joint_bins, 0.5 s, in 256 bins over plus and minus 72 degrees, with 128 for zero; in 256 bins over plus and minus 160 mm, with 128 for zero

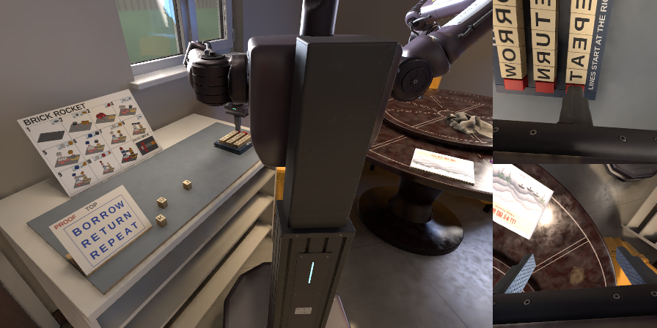R joints -5 130 -3 105 -70 36 112, 396 -467 279, 0 0 -100, 0 100 0, 110. L joints 91 17 -115 54 -70 16 94, 612 178 58, 0 0 -100, 58 82 0, 0. Torso joints 687. Base. Camera -552 162 582, 84 -2 -53, -3 -100 -1

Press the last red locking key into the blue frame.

132 127 126 130 127 127 128 255 147 143 130 160 119 128 140 93 129 128 128 128
